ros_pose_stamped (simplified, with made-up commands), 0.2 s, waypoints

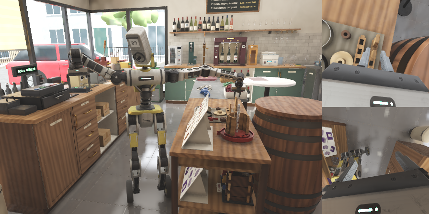R 303 -453 376, 0 0 -100, 0 -100 0, 110. L 5 814 170, -48 20 -85, 38 92 0, 30. Base. Camera 1791 -193 645, -94 17 -28, 18 98 -2
right_pose: {position: {x: 0.3026, y: -0.4526, z: 0.3760}, orientation: {x: -1.000, y: 0.000, z: 0.000, w: 0.000}}
right_gripper: {position: 0.1100}
left_pose: {position: {x: 0.0054, y: 0.8141, z: 0.1701}, orientation: {x: -0.187, y: -0.945, z: -0.051, w: 0.265}}
left_gripper: {position: 0.0298}
base: {forward: 0.0000, left: 0.0000, turn_left: 0.000}

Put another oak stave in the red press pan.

right_pose: {position: {x: 0.3028, y: -0.4528, z: 0.3756}, orientation: {x: -1.000, y: 0.000, z: 0.000, w: 0.000}}
left_pose: {position: {x: 0.0068, y: 0.8147, z: 0.1481}, orientation: {x: -0.186, y: -0.944, z: -0.051, w: 0.268}}
base: {forward: -0.0001, left: -0.0001, turn_left: 0.000}
